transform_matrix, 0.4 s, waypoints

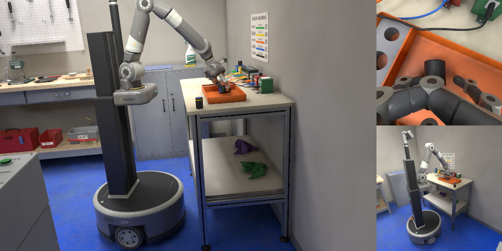R 589 105 902, 38 18 -91, 52 -85 5, 55, tips 0 -39 164, 30 -51 59, 0 39 178, -30 -53 56. Base. Camera 694 -1805 1274, -17 94 -30, 99 15 -8
matrix: 0.762 0.522 0.383 0.589 0.491 -0.852 0.183 0.105 0.422 0.049 -0.905 0.902; gripper: 0.055; thumb: 0.000 -0.039 0.164; index: 0.030 -0.051 0.059; middle: 0.000 0.039 0.178; ring: -0.030 -0.053 0.056
base: 0.000 0.000 0.000

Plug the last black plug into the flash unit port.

matrix: 0.699 0.482 0.528 0.586 0.463 -0.868 0.178 0.105 0.545 0.120 -0.830 0.892; gripper: 0.059; thumb: 0.000 -0.046 0.162; index: 0.030 -0.049 0.055; ring: -0.030 -0.050 0.051
